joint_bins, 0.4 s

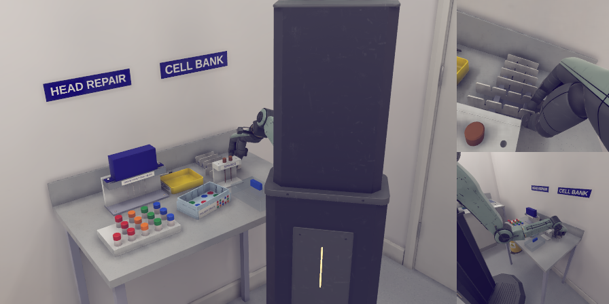R joints -28 15 84 22 -61 -8, 566 376 37, -13 26 -96, 80 60 5, 0, tips 20 42 149, 22 70 150, 7 53 90, -13 48 80. Torso joints 697. Base. Camera -1081 -27 821, 89 23 -40, 23 -97 -4

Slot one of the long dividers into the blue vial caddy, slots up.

128 128 127 128 129 127 0 128 132 128 128 124 128 128 128 128 128 128 128 128 128 128 128
